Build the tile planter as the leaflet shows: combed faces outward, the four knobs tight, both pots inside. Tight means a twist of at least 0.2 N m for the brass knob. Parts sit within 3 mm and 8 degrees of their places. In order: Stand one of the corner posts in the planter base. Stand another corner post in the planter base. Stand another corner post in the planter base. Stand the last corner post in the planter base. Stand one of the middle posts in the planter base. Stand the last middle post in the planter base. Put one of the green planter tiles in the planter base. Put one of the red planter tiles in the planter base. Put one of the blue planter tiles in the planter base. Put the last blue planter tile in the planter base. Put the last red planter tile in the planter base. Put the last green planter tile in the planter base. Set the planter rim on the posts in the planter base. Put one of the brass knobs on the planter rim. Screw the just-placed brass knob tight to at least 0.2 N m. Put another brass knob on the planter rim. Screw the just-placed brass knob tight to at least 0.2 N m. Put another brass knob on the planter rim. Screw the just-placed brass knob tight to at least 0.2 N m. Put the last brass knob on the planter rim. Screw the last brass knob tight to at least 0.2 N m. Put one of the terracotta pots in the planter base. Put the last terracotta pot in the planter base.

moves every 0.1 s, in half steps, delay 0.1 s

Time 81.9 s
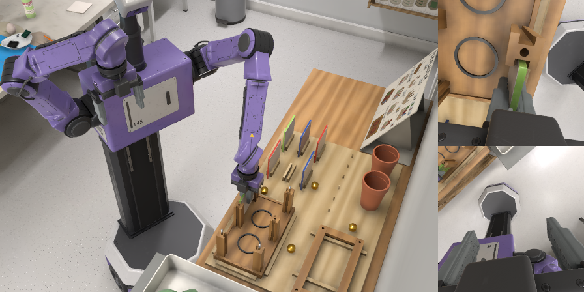C546 R439716489500600500418500442094e372705515 L522840516500600500411500545011e528726576

hold
L500504500
hold
hold
hold
L500500500500500500519
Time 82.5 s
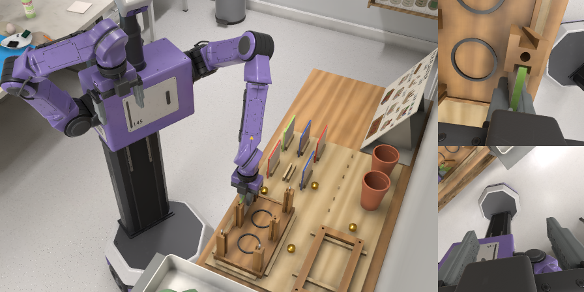C546 R439716490500600500418500442094e372705515 L522842516500600500411500545011e529727575

hold
hold
hold
L500496500
L500476500
L500450503
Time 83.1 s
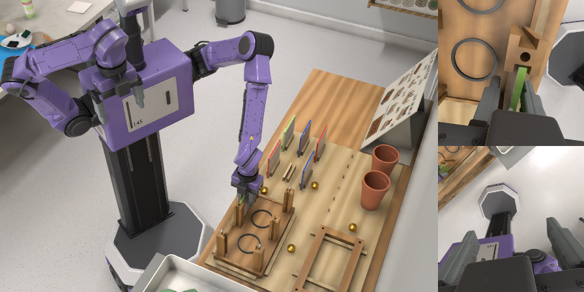C546 R439716490500600500418500442094e372705515 L522842516500600500411500545030e529727575

L505412509
L511388522500500500504
L525392552
L539414584
L555446615e526468628
